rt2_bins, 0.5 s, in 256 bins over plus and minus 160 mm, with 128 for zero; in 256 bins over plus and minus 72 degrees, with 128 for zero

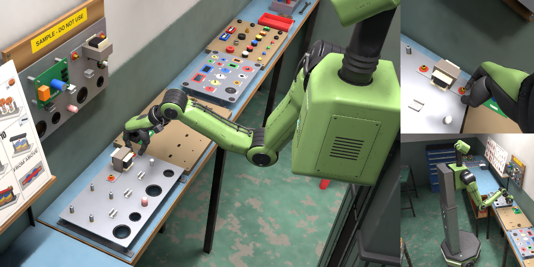R 552 -211 37, 2 6 -100, 96 -29 0, 7, tips 15 32 124, 16 65 126, 7 43 75, -10 40 66. Base. Camera 273 853 1011, 7 -77 -63, -99 -15 8

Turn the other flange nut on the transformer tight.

0 134 149 128 128 128 137 240 128 128 128 128 128 128 128 128 128 128 128 128 128 128 128
